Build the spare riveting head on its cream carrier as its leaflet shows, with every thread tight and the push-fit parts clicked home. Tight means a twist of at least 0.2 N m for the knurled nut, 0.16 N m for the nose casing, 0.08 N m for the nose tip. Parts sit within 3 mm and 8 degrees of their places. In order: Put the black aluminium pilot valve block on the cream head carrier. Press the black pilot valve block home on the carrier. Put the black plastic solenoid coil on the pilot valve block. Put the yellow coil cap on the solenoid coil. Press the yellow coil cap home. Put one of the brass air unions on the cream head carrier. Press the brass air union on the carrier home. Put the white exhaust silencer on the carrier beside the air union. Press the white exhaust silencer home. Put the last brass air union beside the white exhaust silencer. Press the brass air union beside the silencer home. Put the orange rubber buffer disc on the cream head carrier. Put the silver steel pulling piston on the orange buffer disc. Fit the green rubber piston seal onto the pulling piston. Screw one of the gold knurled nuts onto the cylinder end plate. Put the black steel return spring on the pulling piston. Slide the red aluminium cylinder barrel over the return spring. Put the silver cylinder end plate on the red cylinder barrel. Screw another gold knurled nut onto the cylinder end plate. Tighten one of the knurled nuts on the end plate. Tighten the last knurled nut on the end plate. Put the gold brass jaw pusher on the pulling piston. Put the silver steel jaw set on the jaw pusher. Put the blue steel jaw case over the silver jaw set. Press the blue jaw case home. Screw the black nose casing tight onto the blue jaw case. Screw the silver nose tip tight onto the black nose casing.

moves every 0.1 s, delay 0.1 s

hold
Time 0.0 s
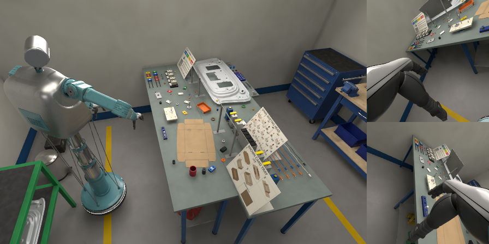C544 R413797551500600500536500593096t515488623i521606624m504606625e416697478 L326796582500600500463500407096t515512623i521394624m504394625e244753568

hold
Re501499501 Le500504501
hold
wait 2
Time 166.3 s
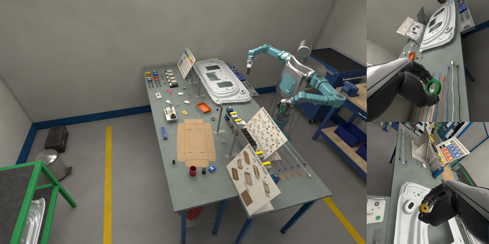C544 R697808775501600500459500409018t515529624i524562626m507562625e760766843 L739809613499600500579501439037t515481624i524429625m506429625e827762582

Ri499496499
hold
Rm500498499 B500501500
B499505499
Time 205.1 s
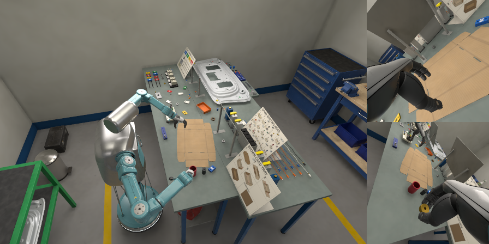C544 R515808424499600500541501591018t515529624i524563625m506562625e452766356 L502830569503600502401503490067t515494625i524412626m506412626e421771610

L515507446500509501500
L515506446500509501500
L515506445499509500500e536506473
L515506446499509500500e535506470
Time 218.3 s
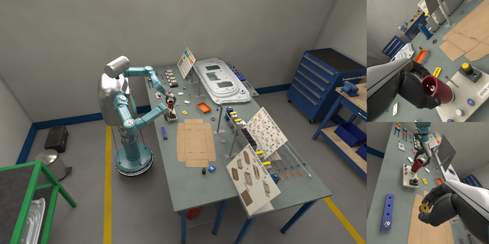C544 R473808579499600500541500591018t515529624i524563625m507562625e411766511 L475833665501600499401501489051t515487624i524422625m506421626e416777728

hold
hold
hold
L500500499501499500500
L500502499503499500500
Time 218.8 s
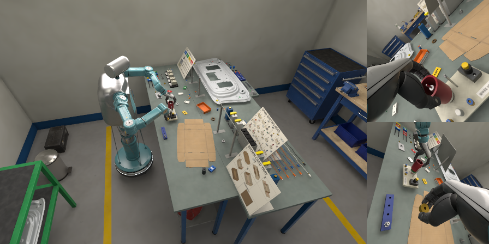C544 R473808579499600500541500591018t515529624i524563625m507562625e411766511 L475833665501600500401501488051t515487624i524422625m506421626e416777728

L500506499503500500500
L500509499
L500512500
L500514500
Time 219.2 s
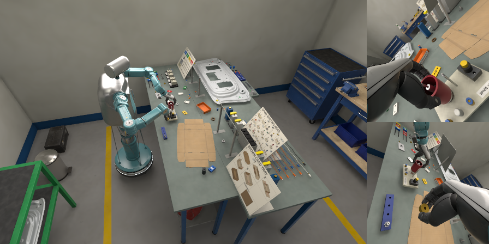C544 R473808579499600500541500591018t515529624i524563625m507562625e411766511 L475836665501600503401501489051t515487624i524422625m506421626e416779726

L500515500
L500514500
L500511500
L500507500
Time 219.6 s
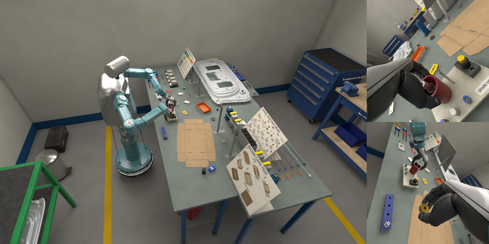C544 R473808579499600500541500591018t515529624i524563625m507562625e411766511 L475842665501600502401501488051t515487624i524422625m506421626e416782725

L500503500
hold
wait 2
L500500500t501491499i499505499m500504499
Lt500499500i500501500m500501500
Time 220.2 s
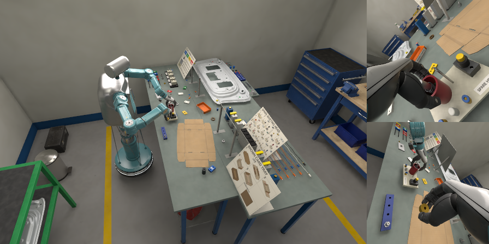C544 R473808579499600500541500591018t515529624i524563625m507562625e411766511 L475843665501600502401501488051t515487624i524422625m506421626e415783725

Lt500501500i500499500m500499500
L500499500t500501500i500498500m500498500
L500495500t500502500i500498500m500498500
L499489500t500502500i500497500m500497500
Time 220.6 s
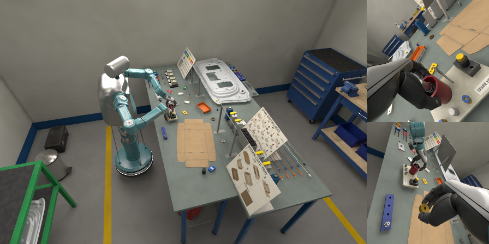C544 R473808579499600500541500591018t515529624i524563625m507562625e411766511 L475842665501600502401501489056t515490625i524419625m506418626e416783725

L499480500t500505500i500494500m500494500e503487503
L499473502t500501500i500497500m500497500e503483505
L496472508500499500500t500504500i500495500m500495500e499483510
L492476515
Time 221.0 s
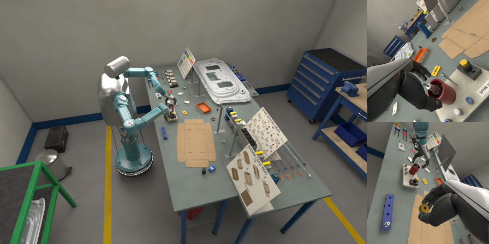C544 R473808579499600500541500591018t515529624i524563625m507562625e411766511 L475833666501600502401502488064t515493625i524415625m506414626e416777728

L487488525500498500500t500502500
L483500534499497500500
L479510542499497501500
L476515546500496501500e470504538
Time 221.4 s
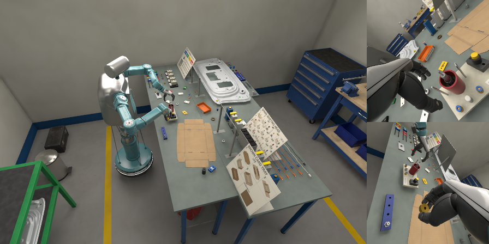C544 R473808579499600500541500591018t515529624i524563625m507562625e411766511 L468831680501600501401502485068t515495625i524412625m506411626e408776740

L475518547500496500500e467503537
L475518547499496500500e463503535
L475518547499496501500e460503533
L475518548500496501500e459501529
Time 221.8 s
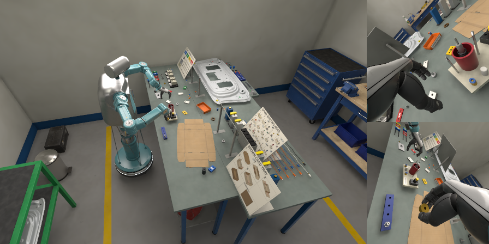C544 R473808579499600500541500591018t515529624i524563625m507562625e411766511 L457839699501600500402501479068t515495625i524412625m506411626e393778755

L476518548500496500500e458500526
L475518548500496500500e456499523
L475518547499496500500e456497520
L475518547499496500500
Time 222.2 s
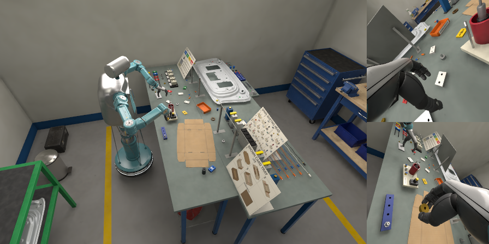C544 R473808579499600500541500591018t515529624i524563625m507562625e411766511 L447846720501600500404501473068t515495625i524412625m506411626e375777765

L475518547500496500500
L476518547500496501500
L479516542499497500500
L482513536499497500500
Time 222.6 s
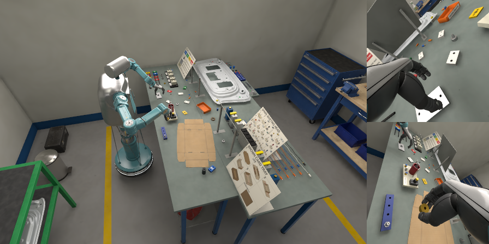C544 R473808579499600500541500591018t515529624i524563625m507562625e411766511 L437854739501600499405501468068t515495625i524412625m506411626e358775770

L486509525500498500500
L491506516
L496503508
hold
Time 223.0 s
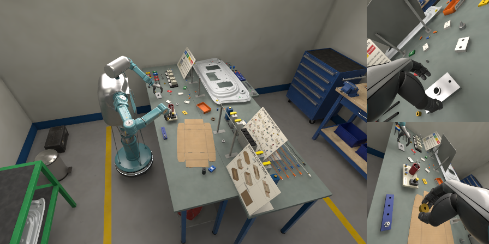C544 R473808579499600500541500591018t515529624i524563625m507562625e411766511 L433856746501600499406501467068t515495625i524412625m506411626e352774770

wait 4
L501500499
hold
hold
hold
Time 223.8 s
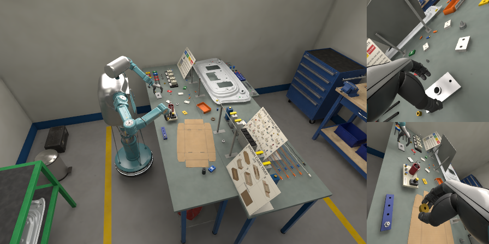C544 R473808579499600500541500591018t515529624i524563625m507562625e411766511 L433856746501600499406501467068t515495625i524412625m506411626e353774770

L501505500
L501511501
L501518501
L501522501t500498500i500503500m500503500
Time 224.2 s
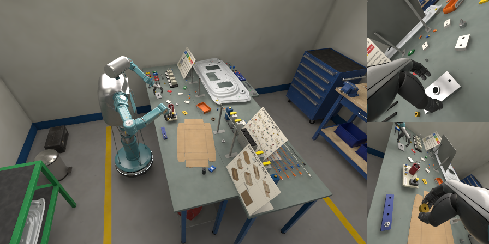C544 R473808579499600500541500591018t515529624i524563625m507562625e411766511 L434861746501600499406501467068t515495625i524412625m506411626e354776770

L501519501t500492500i500506500m500508500
L500513500t500490500m500506500
L500507500t500496500i500506500m500505500
Lt500501500i500501500m500501500
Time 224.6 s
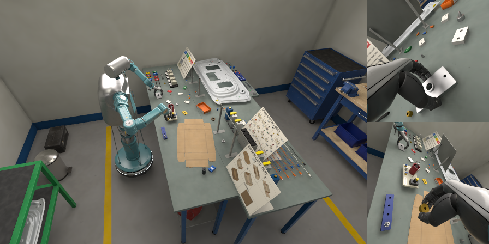C544 R473808579499600500541500591018t515529624i524563625m507562625e411766511 L434866747501600499406501467056t515489625i524418625m506418626e356779769

Lt501487499i499507500m500507499
Lt502471495i498513499m500513497
Lt503460490i498518497m500518495
Lt503462490
Li499519497m499519495
L500498500t503468493i499517498m499516496
L500493500t502474495i499514498m500514497
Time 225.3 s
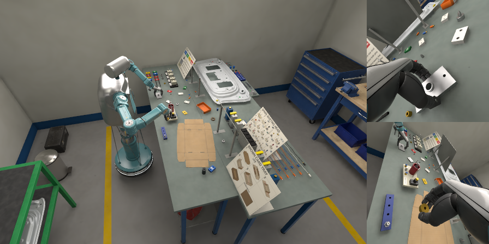C544 R473808579499600500541500591018t515529624i524563625m507562625e411766511 L434866747501600499406501467052t515487625i524420625m506420625e356779769

L500485500t501480497i499510499m500511498e497490502
L500475500t501485498i499508499m500508499
L502468497t501489499i499506499m500506499
L505464491t501491499i500505499m500505499
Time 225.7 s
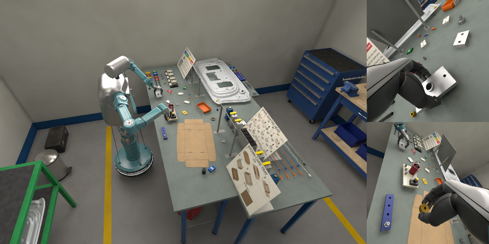C544 R473808579499600500541500591018t515529624i524563625m507562625e411766511 L434859747501600499406501467053t515488625i524420626m506420626e354774770

L509465482500501500500t501488499i500506500m500506499
L514470472t501481497i499509499m500509498
L519475464500501500500t502473495i499513498m499513497
L522478458500501500500t502472495i499514498m499514497
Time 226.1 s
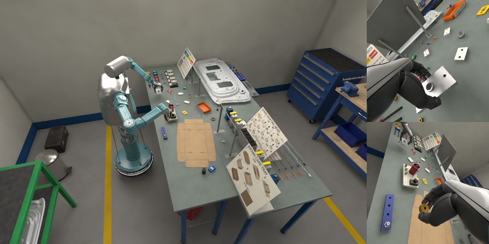C544 R473808579499600500541500591018t515529624i524563625m507562625e411766511 L438846738501600499405501468053t515488624i524420625m507420626e359773770

L524480455500502500500t501473495i499513498e544502490
L524480453t501475495m500512497e547500487
L524480454500502500500t501477496i499511498e547500483
L523480453t501478497i499511499m500511498e546500480
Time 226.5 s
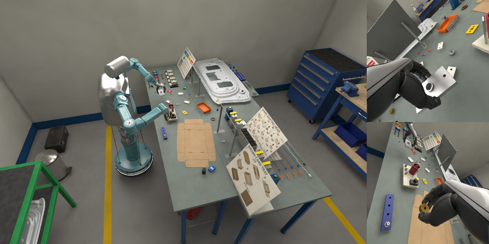C544 R473808579499600500541501591018t515529624i524563625m507562625e411766511 L448837719501600499405501470052t515488624i524420625m506420626e378774765

L524480454500502500500t501479497i499510499m500510498e546499476
L524481454t501480497e545498472
L524481454500502500500t501481497i499509499e543495469
L524480453m499509498
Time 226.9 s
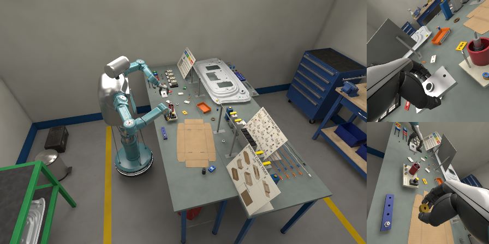C544 R473808579499600500541501591018t515529624i524563625m507562625e411766511 L458830699501600499404500472053t515488624i524420625m507420626e397773753

L524480454500502499500
L524480454
L522482456t502479497i499510499m500510498e530492462
L520486459499501500500e526493462
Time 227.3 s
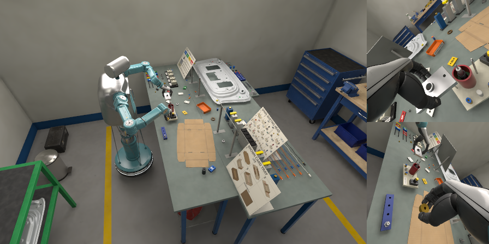C544 R473808579499600500541501591018t515529624i524563625m507562625e411766511 L468822680501600499403501474053t515488624i524420625m506420626e411770738

L517495466500502500500e519497469
L513505475e512503477
L508513485t501479497e506507486
L503519493e502510493
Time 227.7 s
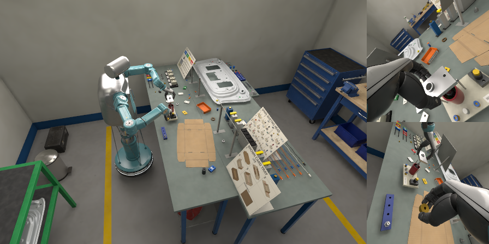C544 R473808579499600500541501591018t515529624i524563625m507562625e411766511 L475821667501600499403500476053t515488624i524420625m506420626e417771727

L501518498e500510497
L500513500e499507500
L500508500
hold
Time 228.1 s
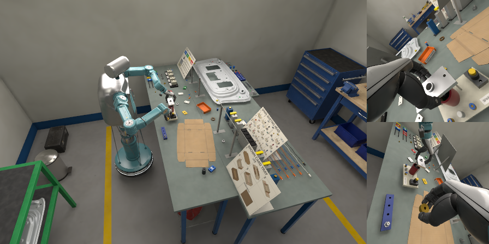C544 R473808579499600500541500591018t515529624i524563625m507562625e411766511 L475828666501600499403501476053t515488624i524420625m506420626e417774726

hold
hold
L500504499
L501508499501501500500
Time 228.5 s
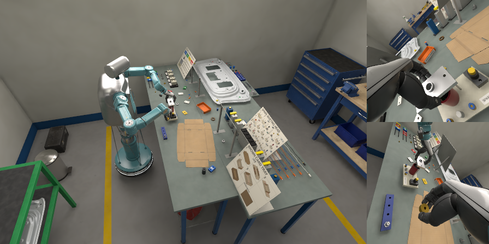C544 R473808579499600500541500591018t515529624i524563625m507562625e411766511 L475829666501600499403501476053t515488624i524420625m506420626e417775726

L501510499
L500510499
L500513500
L500515500
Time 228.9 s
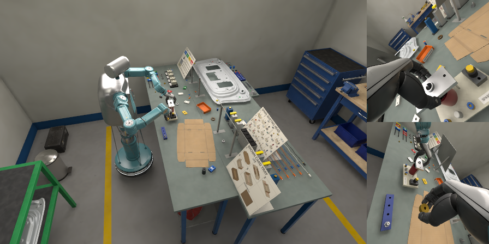C544 R473808579499600500541500591018t515529624i524563625m507562625e411766511 L475834665501600500403501476053t515488624i524420625m506420626e417777725

L500512500
L500507500
L500503500
hold
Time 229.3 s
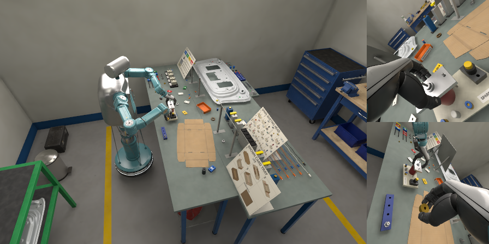C544 R473808579499600500541500591018t515529624i524563625m507562625e411766511 L476838665501600500403501476054t515489624i524419626m506420626e417780724

hold
L500501500t500489499i500505500m500505499
Lt501500500i500500501m500501500
Lt500501500i500499500m500499500
L500500500t500501500i500499500m500498500
L500496500t500502500i500498499m500498500
L499490501t500502500i500497500m500497500
L498483504500501500500t500505500i500495500m500495500e499488507
